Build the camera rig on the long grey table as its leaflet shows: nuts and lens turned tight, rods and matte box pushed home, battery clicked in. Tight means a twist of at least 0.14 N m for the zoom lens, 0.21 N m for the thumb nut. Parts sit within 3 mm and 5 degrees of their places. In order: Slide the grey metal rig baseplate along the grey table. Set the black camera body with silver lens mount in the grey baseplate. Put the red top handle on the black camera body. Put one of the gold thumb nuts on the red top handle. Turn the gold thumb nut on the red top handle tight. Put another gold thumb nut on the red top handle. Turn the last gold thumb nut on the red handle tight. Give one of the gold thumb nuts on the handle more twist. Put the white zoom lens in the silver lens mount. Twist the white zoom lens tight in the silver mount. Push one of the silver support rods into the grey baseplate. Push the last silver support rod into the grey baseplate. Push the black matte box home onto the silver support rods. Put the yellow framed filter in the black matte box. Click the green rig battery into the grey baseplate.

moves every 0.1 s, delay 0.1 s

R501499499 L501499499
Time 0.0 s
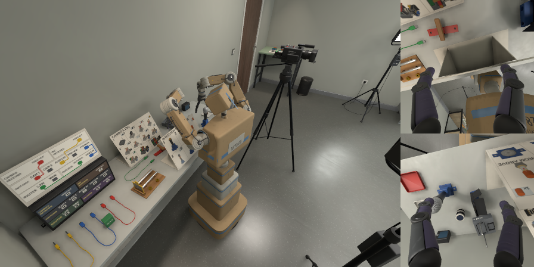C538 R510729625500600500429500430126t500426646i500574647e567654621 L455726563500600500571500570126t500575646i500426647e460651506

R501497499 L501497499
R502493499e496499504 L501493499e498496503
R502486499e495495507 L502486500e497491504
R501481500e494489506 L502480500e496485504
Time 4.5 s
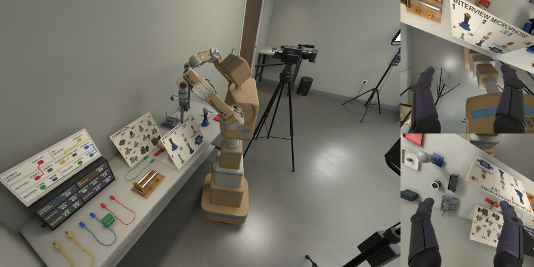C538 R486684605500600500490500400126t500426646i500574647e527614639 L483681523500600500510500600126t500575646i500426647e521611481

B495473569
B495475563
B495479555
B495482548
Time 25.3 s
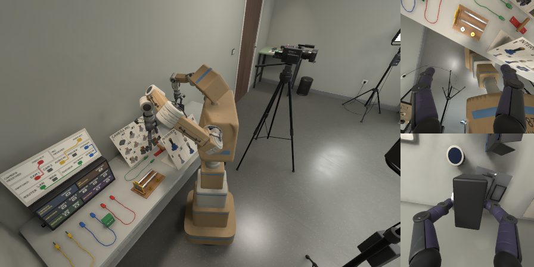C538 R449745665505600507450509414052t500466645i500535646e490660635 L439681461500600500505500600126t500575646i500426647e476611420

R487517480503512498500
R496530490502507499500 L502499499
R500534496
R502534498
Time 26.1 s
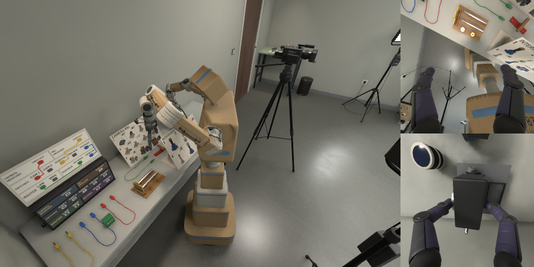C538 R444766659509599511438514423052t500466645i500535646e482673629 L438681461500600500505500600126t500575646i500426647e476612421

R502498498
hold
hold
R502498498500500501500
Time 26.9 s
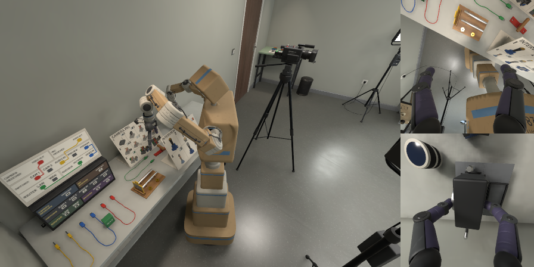C538 R444768659508599511438513423052t500466645i500535646e482675629 L439681461500600500505500600126t500575646i500426647e476612421

R502502498
hold
R502498498
hold
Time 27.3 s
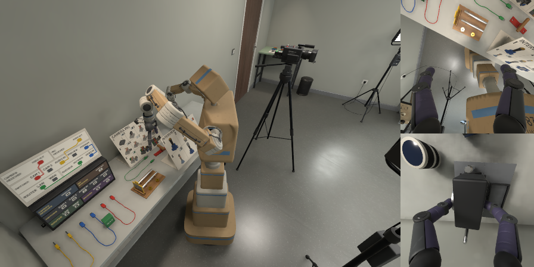C538 R444770659508599511438513423052t500466645i500535646e482675628 L439681461500600500505500600126t500575646i500426647e476612421

hold
R502496498
hold
hold
hold
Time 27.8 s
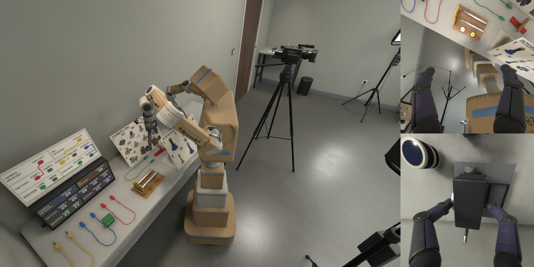C538 R444770659508599511438513423052t500466645i500535646e482675628 L438681461500600500505500600126t500575646i500426647e476612421

R502496498
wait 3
R502498498t500526492i500461485
Rt500508499i500488498
Rt500499500i500501500
Rt500497500i500503500
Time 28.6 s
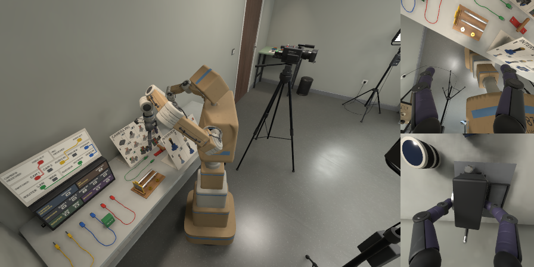C538 R444770659508599511438513423055t500464646i500536646e482675628 L439681461500600500505500600126t500575646i500426647e476612421

Rt500495500i500505500
Rt500493500i500506500
hold
Rt500497500i500502500
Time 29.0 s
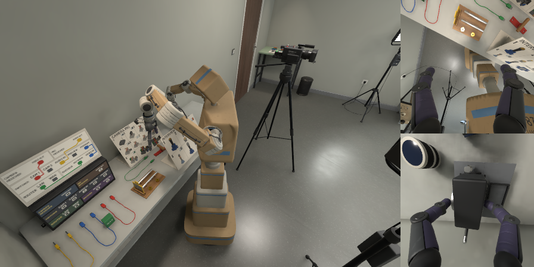C538 R444770659508599511438513423068t500457646i500542647e482675628 L438681461500600500505500600126t500575646i500426647e476612421

R502496498
R502492497t500501500
R501486495t500508500i500493500
R499478489500500501500t500512500i500488500
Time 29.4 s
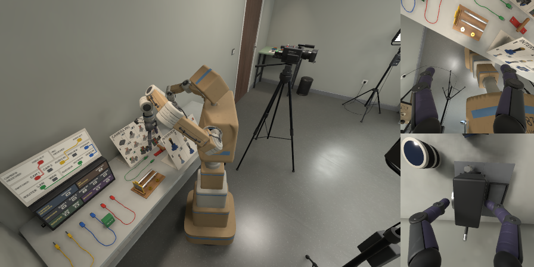C538 R444767658508599511438513423066t500459646i500541647e482674629 L438681461500600500505500600126t500575646i500426647e476612421

R496472480t500512500i500488500
R494476465499500501500t500501500i500499500
R491485452498500501500t500507499i500490498e496488498
R489495442498500501500t500508499i500488498e489493493
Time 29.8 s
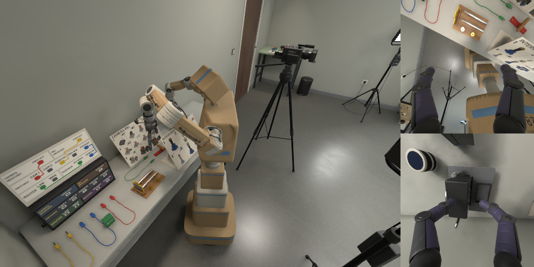C538 R440759646506599510438511423048t500468646i500532646e485667632 L439681461500600500505500600126t500575646i500426647e476612421

R489502439498500500500t500504500i500495500e484500486
R489506438497500500500t500509498i500487497e481506483
R488508439497500501500t500498501i500503501e480506480
R488509439t500498501
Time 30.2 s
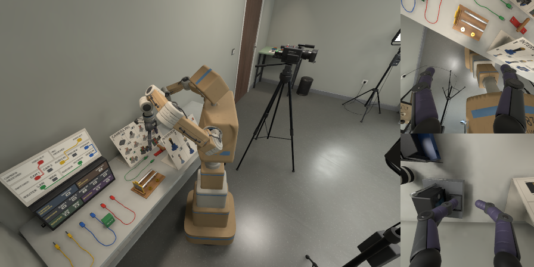C538 R435761621505600508438509422026t500477645i500520644e478668626 L438681461500600500505500600126t500575646i500426647e476612421

R488511439498500501500i500507502
R488511439497500501500
R488511440497500502500
R489510439
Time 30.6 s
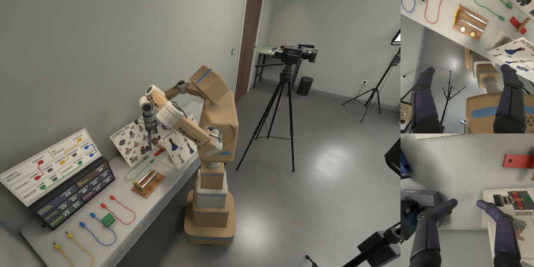C538 R429766597503600505437506422037t500473646i500526646e469672615 L438681461500600500505500600126t500575646i500426647e476612421

R489510440498501502500
R488509441
R488510440498500501500
R488511442498500502500
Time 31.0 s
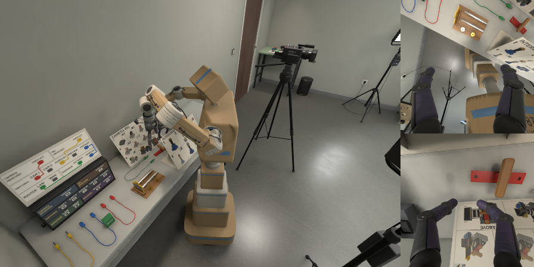C538 R423771572502600503437504423037t500473646i500526646e462677597 L438681461500600500505500600126t500575646i500426647e476612421

R490515449498500502500e491512452
R493521463498500502500e495514459
R497524479
R499519492
